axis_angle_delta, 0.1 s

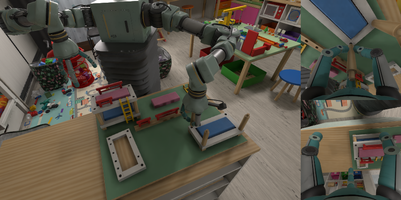R 448 -63 267, 0 0 -100, 0 100 0, 142, tips 0 -82 147, 71 41 147, -71 41 147. L 488 440 98, 0 0 -100, 94 34 0, 13, tips 0 15 145, 12 -7 145, -12 -7 145. Base. Camera 900 417 611, -68 -25 -69, -25 96 -10

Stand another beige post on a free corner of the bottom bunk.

right position: 0.0 0.0 0.0; rotation: 0.58 -0.81 0.07 0.1
left position: -0.1 0.1 -0.6; rotation: -0.13 -0.99 0.02 0.6; gripper: 0.0; thumb: 0.0 -0.9 -0.5; index: -1.3 0.7 -0.7; middle: 1.3 0.8 -0.8
base: 0.0 0.0 0.0
